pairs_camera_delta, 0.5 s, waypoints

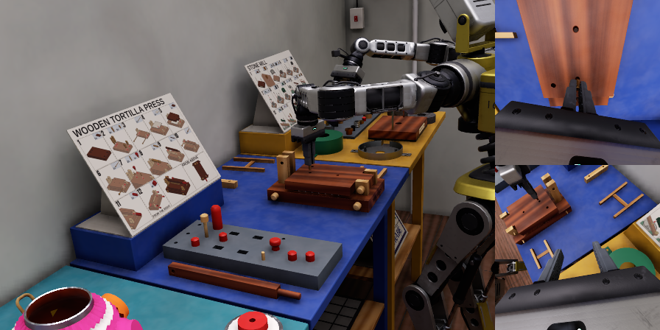R 321 -242 1860, -43 89 -12, -63 -20 75, 56. L 193 -14 1611, 9 94 33, -68 30 -67, 7. Base. Camera 643, -9 -94 -33

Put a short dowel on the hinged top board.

R: position x=+0 y=+0 z=+0 | L: position x=+1 y=+5 z=+2 rotation rx=-0.2 ry=-0.3 rz=+0.1 grip=-7 | base forward=+0 left=+0 turn_left=+0.0
